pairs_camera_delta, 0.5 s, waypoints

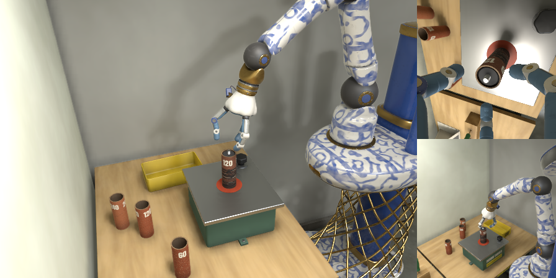R 66 2 1030, -26 89 39, 96 28 -1, 65, tips 0 -40 147, 35 20 146, -35 20 146. Base. Camera 1551, -4 -86 -50

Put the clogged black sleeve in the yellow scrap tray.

position x=-3 y=+48 z=+15 rotation rx=-1.1 ry=-0.7 rz=+2.1 grip=+1 index index_x=+0 index_y=+0 index_z=+0 middle middle_x=-1 middle_y=+0 middle_z=+1
